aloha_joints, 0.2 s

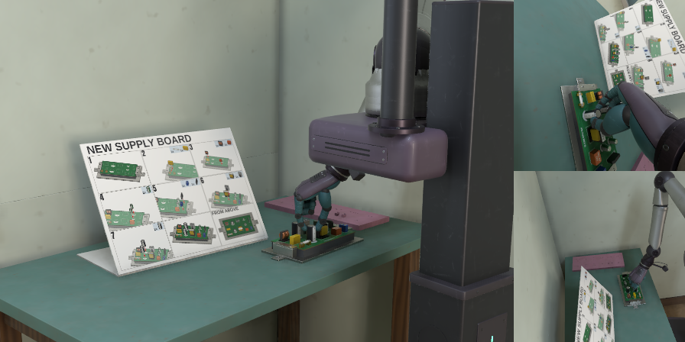R joints 55 68 23 126 -50 -23 -57, 373 -53 64, 16 -12 -98, 58 81 -1, 7, tips 16 31 124, 16 62 125, 7 44 68, -10 41 61, -21 40 55. Torso joints 866. Base. Camera -822 1010 513, 78 -59 -20, -60 -80 0
[0.959, 1.192, 0.396, 2.190, -0.866, -0.397, -0.997, 0.08, 0.016, 0.031, 0.124, 0.016, 0.062, 0.125, 0.007, 0.044, 0.068, -0.010, 0.041, 0.061, -0.021, 0.040, 0.055, 0.866, 0.000, 0.000, 0.000]

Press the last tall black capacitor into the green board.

[0.953, 1.213, 0.387, 2.176, -0.867, -0.404, -1.003, 0.00, 0.021, 0.070, 0.104, 0.023, 0.025, 0.104, 0.007, 0.044, 0.066, -0.010, 0.042, 0.058, -0.021, 0.040, 0.054, 0.865, 0.000, 0.000, 0.000]
